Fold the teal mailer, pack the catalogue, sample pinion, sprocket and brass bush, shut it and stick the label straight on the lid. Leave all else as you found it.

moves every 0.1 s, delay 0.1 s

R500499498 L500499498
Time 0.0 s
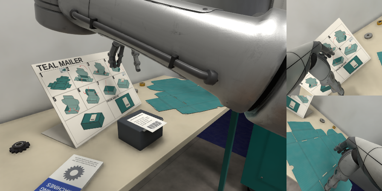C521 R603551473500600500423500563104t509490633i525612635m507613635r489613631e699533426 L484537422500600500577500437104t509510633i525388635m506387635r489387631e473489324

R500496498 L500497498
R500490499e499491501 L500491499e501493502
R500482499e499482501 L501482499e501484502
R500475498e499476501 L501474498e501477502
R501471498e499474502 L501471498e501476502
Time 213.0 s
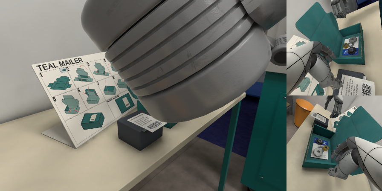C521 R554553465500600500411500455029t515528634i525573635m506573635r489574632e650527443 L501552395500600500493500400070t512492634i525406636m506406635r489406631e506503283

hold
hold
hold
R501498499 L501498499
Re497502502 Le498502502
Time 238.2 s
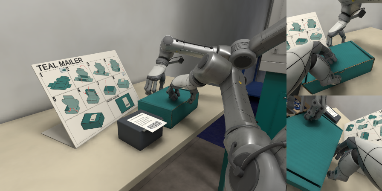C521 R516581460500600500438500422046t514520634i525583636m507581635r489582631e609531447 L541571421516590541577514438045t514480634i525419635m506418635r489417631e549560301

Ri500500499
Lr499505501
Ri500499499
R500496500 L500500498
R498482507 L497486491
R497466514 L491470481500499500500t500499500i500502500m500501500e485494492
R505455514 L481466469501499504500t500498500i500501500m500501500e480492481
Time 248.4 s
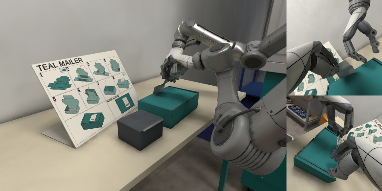C521 R538561461505600495438500422032t515527634i525575636m507574636r489575631e626533455 L527553435455582536564557449000t518455633i524442635m506441635r488443630e550555322

R496503492 L511515490t496490496
R496503492 L511515490t496490497e503504490
R496503492 L510515490t496490497
R496503493 L510515490t496491497
R497502495 L510515491t495491496
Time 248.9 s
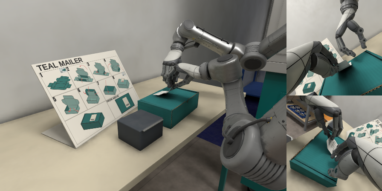C521 R536563458505600495438500422032t515527634i525575636m507574636r489575631e625535453 L532561431455582536564558449000t518454634i524442635m506441635r488443630e553558317

L509514492t495491496i499507497m500504499
L505508495t495491496
Lt495490497
Lt495490496
Lt495490496
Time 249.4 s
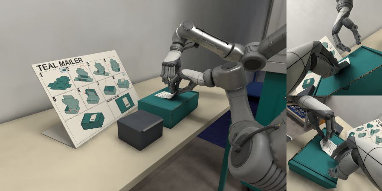C521 R535564457505600495438500422032t515527634i525575636m507574636r489575631e624535452 L535566428455582536564557449000t518455634i524443635m507442635r488443630e556560313

Lt495490496
Lt495490496
L500498498t495490496
Lt495490496
Lt495490496
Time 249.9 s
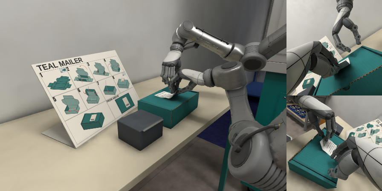C521 R535564457505600495438500422032t515527634i525575636m507574636r489575631e624535452 L535566428455582536564557449000t518455633i524443635m507442635r488443630e556560313

Lt495490496
Lt495490496
Lt495490496
L497495500t495490496
L493489503t495490496i500506498
L490484506t495490496
L489483507t495490496
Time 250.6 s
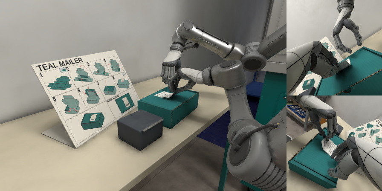C521 R536564457505600495438500422032t515527634i525575636m507574636r489575631e625535452 L534564429455582536564557449000t518454633i525443635m507442635r488443630e555560314

L489482508t495490496i499505498e489492513
L490483508t495490496
L490482508t495490496
L489483507t495490497
L489482507t495490497
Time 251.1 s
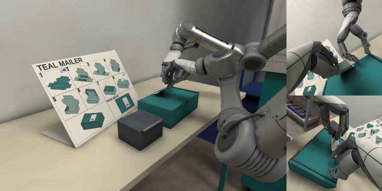C521 R535564457505600495438500422032t515527634i525575636m507574636r489575631e624535452 L528556434455582536564557449000t518454633i525443635m507442635r488443630e551556320

L491482506t495490496
L493480505t495490496m499504498
L496479502t495490496i498506498
L499483500t495490497m500505498e494495507
Lt495490497
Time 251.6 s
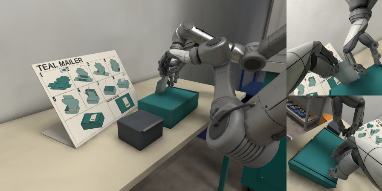C521 R535564457505600495438500422032t515527634i525575636m507574636r489575631e625535452 L524547437455582536564557449000t518454633i525443635m506441635r488443630e548553325

Lt496494498i499504499m500503499r500499501
Lt496494497
L500499498t496494497i499505498
Lt496493497m500503498r500501500
R502498500 Lt496493497
